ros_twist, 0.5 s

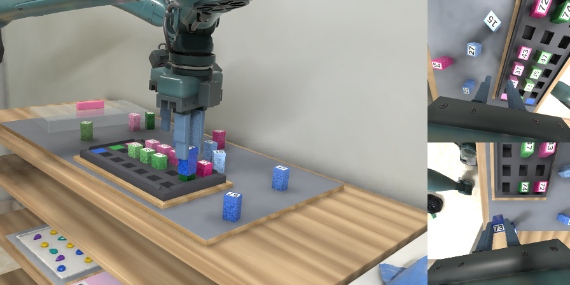R 415 -143 124, 0 0 -100, 89 46 0, 24. L 504 106 96, -2 9 -100, -97 -25 0, 33. Base. Camera 83 -792 358, 48 83 -29, 87 -49 6

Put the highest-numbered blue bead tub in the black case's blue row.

right_twist: {linear: {x: 0.002, y: 0.083, z: -0.001}, angular: {x: 0.01, y: 0.01, z: -1.96}}
right_gripper: {position: 0.014}
left_twist: {linear: {x: 0.007, y: 0.237, z: 0.000}, angular: {x: -0.09, y: -0.02, z: -0.01}}
left_gripper: {position: 0.033}
cmd_vel: {linear: {x: 0.000, y: 0.000}, angular: {z: 0.000}}
